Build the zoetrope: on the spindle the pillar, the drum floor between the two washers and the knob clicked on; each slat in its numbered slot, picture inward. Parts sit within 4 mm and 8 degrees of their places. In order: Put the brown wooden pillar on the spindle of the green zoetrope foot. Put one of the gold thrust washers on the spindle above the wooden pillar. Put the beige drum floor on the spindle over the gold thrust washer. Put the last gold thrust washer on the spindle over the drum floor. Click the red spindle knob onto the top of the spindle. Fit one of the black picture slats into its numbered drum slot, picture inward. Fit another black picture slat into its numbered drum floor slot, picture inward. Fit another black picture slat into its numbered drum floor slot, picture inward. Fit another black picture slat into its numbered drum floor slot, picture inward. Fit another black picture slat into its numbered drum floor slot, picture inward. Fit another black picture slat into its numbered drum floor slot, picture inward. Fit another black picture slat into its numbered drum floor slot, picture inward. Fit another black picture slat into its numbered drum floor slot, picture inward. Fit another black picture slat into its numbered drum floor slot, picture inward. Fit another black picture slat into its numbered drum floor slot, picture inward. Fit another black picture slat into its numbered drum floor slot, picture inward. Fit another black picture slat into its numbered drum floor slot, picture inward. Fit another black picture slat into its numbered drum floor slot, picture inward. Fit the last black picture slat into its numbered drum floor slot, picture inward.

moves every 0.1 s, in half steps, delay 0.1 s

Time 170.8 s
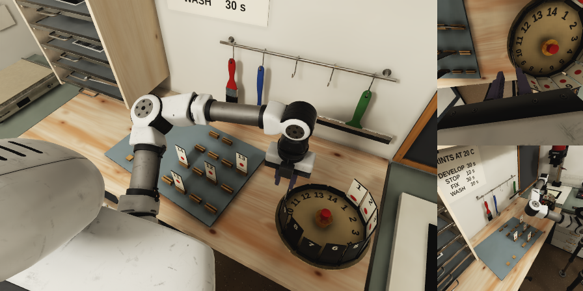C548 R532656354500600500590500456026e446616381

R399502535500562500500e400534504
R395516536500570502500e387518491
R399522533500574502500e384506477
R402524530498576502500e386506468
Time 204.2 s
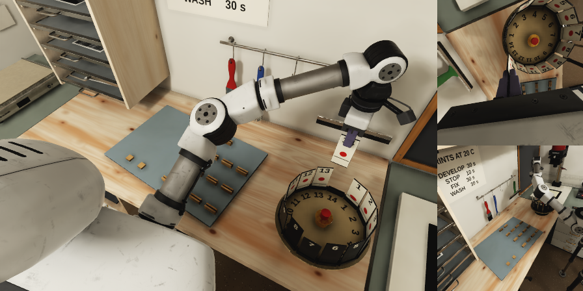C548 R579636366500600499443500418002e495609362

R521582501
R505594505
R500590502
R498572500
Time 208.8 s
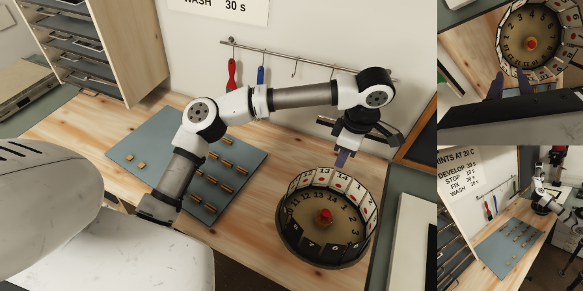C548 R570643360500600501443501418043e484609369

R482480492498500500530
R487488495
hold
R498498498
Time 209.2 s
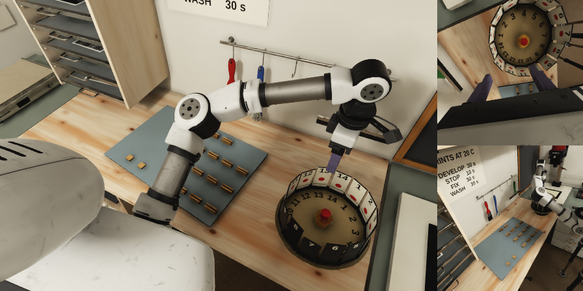C548 R567639358500600500443500418080e481608369

hold
hold
hold
hold
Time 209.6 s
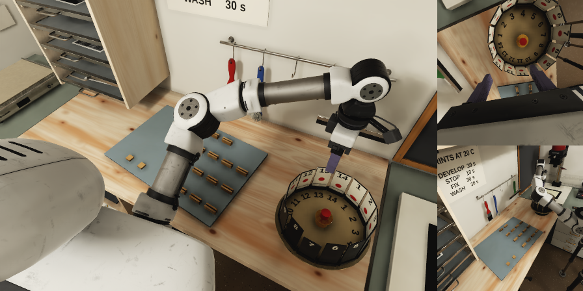C548 R566639358500600500443500418080e481608369

hold
hold
hold
hold
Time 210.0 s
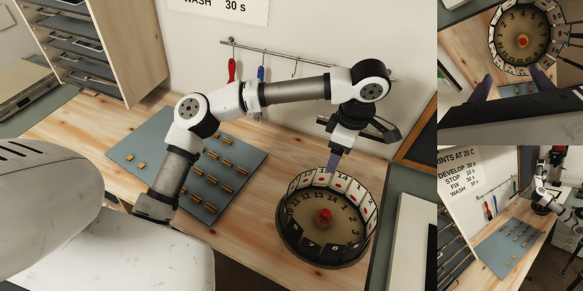C548 R567639358500600500443500418080e481608369

done
